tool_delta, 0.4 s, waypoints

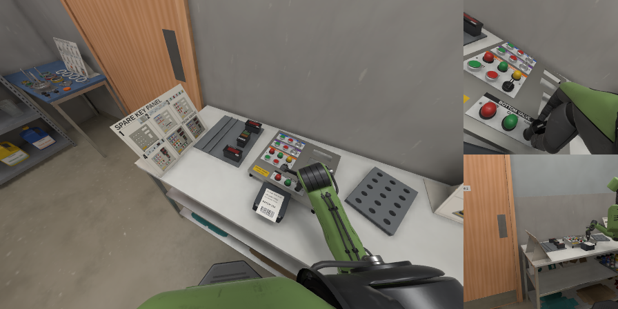R 281 555 313, 1 100 0, 65 0 76, 13, tips 14 27 124, 15 65 125, 6 45 63, -10 43 55. Base. Camera 660, 0 76 65, 100 0 0

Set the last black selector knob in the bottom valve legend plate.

R500501504501501500487t501515496i502486496m500500500r500500500 B500500500
